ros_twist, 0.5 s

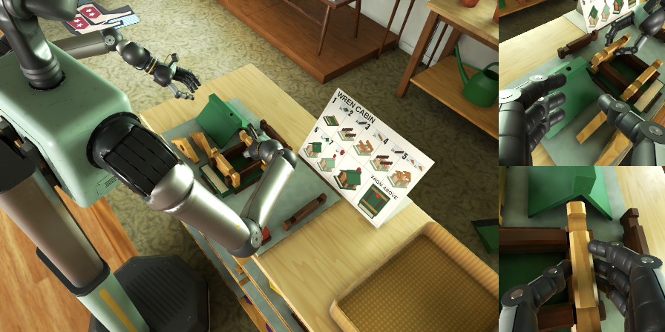R 580 -120 99, 40 60 -69, 92 -28 28, 17, tips 0 -17 144, 23 15 146, 0 17 147, -23 16 147. L 539 143 240, 42 -69 -59, -85 -52 0, 36, tips 0 28 145, 23 -26 147, 0 -26 147, -23 -26 147. Base. Camera -156 -684 1181, 48 38 -79, 64 -77 2

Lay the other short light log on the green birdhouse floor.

right_twist: {linear: {x: -0.005, y: 0.001, z: -0.009}, angular: {x: 0.01, y: 0.02, z: 0.00}}
right_gripper: {position: 0.001}
right_thumb: {thumb_x: 0.000, thumb_y: 0.000, thumb_z: 0.000}
right_index: {index_x: 0.000, index_y: 0.000, index_z: 0.000}
right_middle: {middle_x: 0.000, middle_y: 0.000, middle_z: 0.000}
right_ring: {ring_x: 0.000, ring_y: 0.000, ring_z: 0.000}
left_twist: {linear: {x: 0.000, y: 0.000, z: 0.000}, angular: {x: 0.00, y: 0.00, z: 0.00}}
left_gripper: {position: 0.036}
left_thumb: {thumb_x: 0.000, thumb_y: 0.000, thumb_z: 0.000}
left_index: {index_x: 0.000, index_y: 0.000, index_z: 0.000}
left_middle: {middle_x: 0.000, middle_y: 0.000, middle_z: 0.000}
left_ring: {ring_x: 0.000, ring_y: 0.000, ring_z: 0.000}
cmd_vel: {linear: {x: 0.000, y: 0.000}, angular: {z: 0.000}}
